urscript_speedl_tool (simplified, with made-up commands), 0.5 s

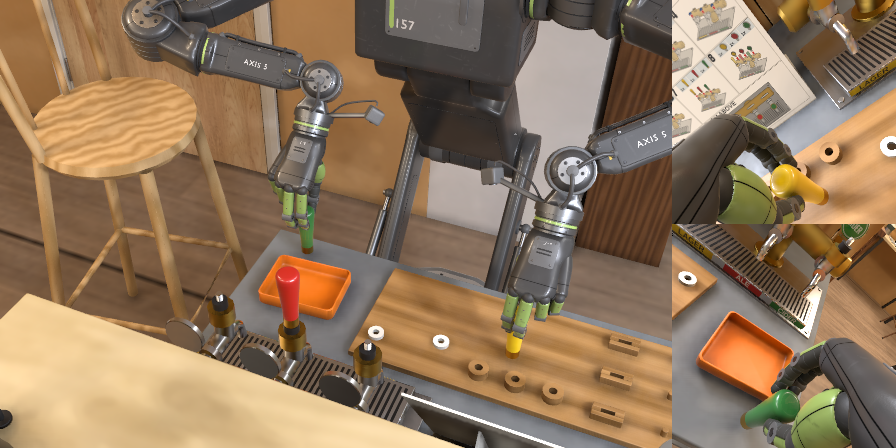R -67 893 1071, 0 100 0, -42 0 -91, 22, tips 15 29 124, 23 66 125, 6 67 125, -10 42 56, -22 42 51. L 246 880 820, -1 100 1, 41 -1 91, 22, tips 15 -29 124, 24 -66 125, 7 -65 124, -10 -43 56, -22 -42 51. Base. Camera 985, -1 65 76, 100 2 0

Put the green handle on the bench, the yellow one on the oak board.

right: speedl(in_tool([0.000, 0.000, 0.014, 0.00, 0.00, 0.00]), a=5)
right: rq_move(237)
right: set_thumb([0.000, 0.000, 0.000])
right: set_index([0.000, 0.000, 0.000])
right: set_middle([0.000, 0.000, 0.000])
right: set_ring([0.000, 0.000, 0.000])
right: set_little([0.000, 0.000, 0.000])
left: speedl(in_tool([0.001, -0.001, 0.014, 0.00, 0.00, 0.00]), a=5)
left: rq_move(238)
left: set_thumb([0.000, 0.000, 0.000])
left: set_index([0.000, 0.000, 0.000])
left: set_middle([0.000, 0.000, 0.000])
left: set_ring([0.000, 0.000, 0.000])
left: set_little([0.000, 0.000, 0.000])
set_base([0.000, 0.000, 0.000])
